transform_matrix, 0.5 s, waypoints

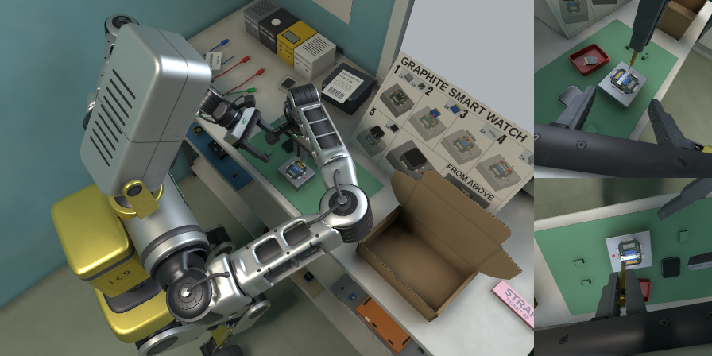R 433 18 129, 0 0 -100, -21 98 0, 8. L 386 96 104, 47 -63 -61, -80 -60 0, 70. Base. Camera 90 -458 1017, 22 45 -86, 85 -52 -5
right matrix: -0.978 -0.211 -0.002 0.433 -0.211 0.977 -0.004 0.018 0.003 -0.004 -1.000 0.129; gripper: 0.008
left matrix: 0.365 -0.803 0.472 0.386 -0.492 -0.597 -0.634 0.096 0.790 -0.001 -0.613 0.104; gripper: 0.070
base: 0.000 0.000 0.000

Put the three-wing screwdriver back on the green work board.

right matrix: -0.658 -0.753 -0.002 0.431 -0.753 0.658 0.000 0.032 0.001 0.002 -1.000 0.129; gripper: 0.000
